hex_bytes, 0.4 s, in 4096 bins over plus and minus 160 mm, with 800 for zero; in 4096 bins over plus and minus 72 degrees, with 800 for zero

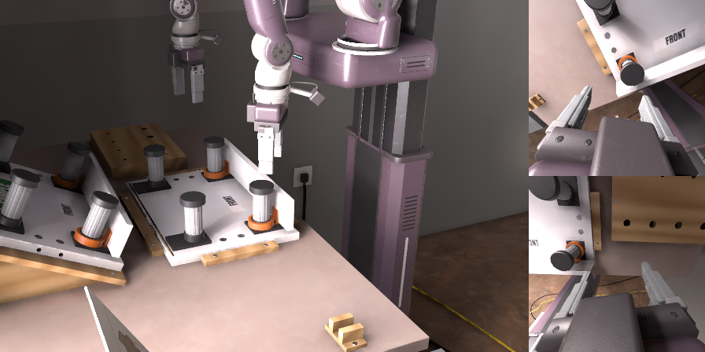R -191 470 1601, 1 100 0, -60 1 80, 80. L 17 482 1189, -1 100 1, 20 -1 98, 80. Base. Camera 671, 0 40 92, 100 -1 0

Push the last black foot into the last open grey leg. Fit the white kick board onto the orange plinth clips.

7FD7FD7FA80080080026269D46E78E7FC7FF64D24D800800800
